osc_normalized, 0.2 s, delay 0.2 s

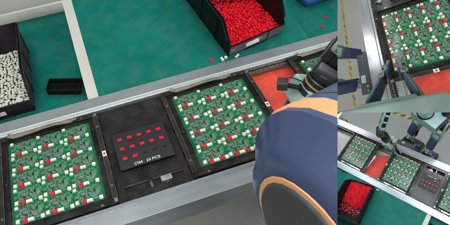R 426 61 65, -12 41 -90, 96 29 0, 18. Base. Camera -141 300 898, 62 4 -78, -1 -100 -6

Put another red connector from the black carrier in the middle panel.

[-0.015, 0.220, 0.029, 0.000, 0.000, 0.000, 0.68, 0.000, 0.000, 0.000]
